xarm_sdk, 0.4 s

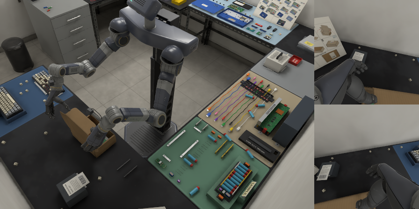R 643 -104 1027, 0 64 -76, 83 -43 -36, 85, tips 15 -3 124, 21 97 125, 4 97 125, -13 98 122, -28 98 106. L 638 132 1024, 1 -67 -75, -88 -36 31, 81, tips 15 1 125, 21 -95 126, 4 -95 126, -13 -95 122, -27 -95 107. Base. Camera 937 832 2075, -51 -42 -75, -67 75 3
right.set_servo_cartesian([642.5, -104.4, 1027.3, -154.5, -32.1, 48.5])
right.set_gripper_position(751)
right.move_thumb(14.6, -3.1, 124.0)
right.move_index(21.3, 96.5, 125.0)
right.move_middle(3.9, 96.9, 125.2)
right.move_ring(-12.9, 97.8, 121.8)
right.move_little(-27.7, 97.7, 105.8)
left.set_servo_cartesian([637.8, 132.0, 1024.1, 157.4, -36.1, -54.1])
left.set_gripper_position(716)
left.move_thumb(14.6, 1.1, 124.7)
left.move_index(21.5, -94.9, 125.7)
left.move_middle(4.2, -94.6, 125.7)
left.move_ring(-12.9, -95.1, 121.8)
left.move_little(-27.4, -95.0, 107.0)
base.move(0.0, 0.0, 0.0)

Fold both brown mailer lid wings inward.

right.set_servo_cartesian([642.7, -104.4, 1027.3, -154.5, -32.1, 48.5])
right.set_gripper_position(749)
right.move_thumb(14.7, -3.1, 124.1)
right.move_index(21.2, 96.7, 125.0)
right.move_middle(3.9, 97.3, 125.2)
right.move_ring(-12.8, 98.0, 121.8)
right.move_little(-27.6, 97.8, 105.9)
left.set_servo_cartesian([641.9, 128.5, 1023.3, 154.8, -32.1, -48.4])
left.set_gripper_position(752)
left.move_thumb(14.7, 2.5, 124.8)
left.move_index(21.4, -96.4, 125.7)
left.move_middle(4.3, -96.3, 125.6)
left.move_ring(-12.8, -96.8, 121.7)
left.move_little(-27.6, -97.2, 106.0)
base.move(0.0, 0.1, 0.0)
